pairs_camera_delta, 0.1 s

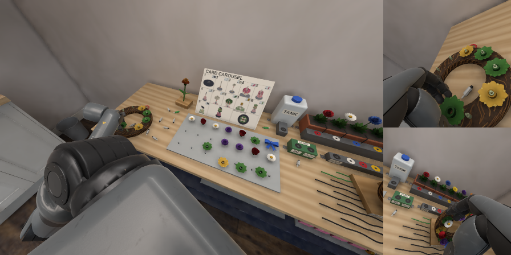R 552 121 197, 0 64 76, 71 -54 46, 96, tips 17 -13 122, 29 106 123, 6 107 125, -18 107 121. L -406 -17 735, 0 64 77, 33 73 -60, 50, tips 18 -12 124, 26 -78 125, 6 -80 124, -13 -41 61. Base. Head 45 50. Camera 648, 0 -64 -76

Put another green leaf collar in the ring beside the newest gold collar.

R: position x=+0 y=+0 z=+0 thumb thumb_x=+0 thumb_y=+0 thumb_z=+0 | L: position x=+0 y=+0 z=+0 grip=-15 thumb thumb_x=-1 thumb_y=-4 thumb_z=+0 index index_x=+0 index_y=+2 index_z=+0 middle middle_x=+0 middle_y=+1 middle_z=+0 ring ring_x=+0 ring_y=+0 ring_z=+0 | base forward=+0 left=+0 turn_left=+0.0 | head pan=-0.1 tilt=+0.0
